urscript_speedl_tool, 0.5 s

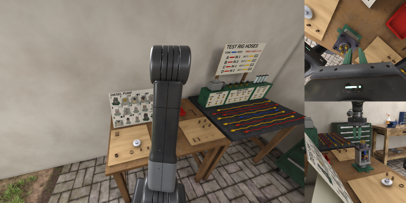R 142 492 593, 0 100 0, 56 0 83, 19. Base. Camera 700, 0 55 84, 100 0 0

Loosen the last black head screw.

speedl(in_tool([-0.008, -0.066, -0.002, -0.01, 0.00, 2.05]), a=5)
rq_move(211)
set_base([0.000, 0.000, 0.000])
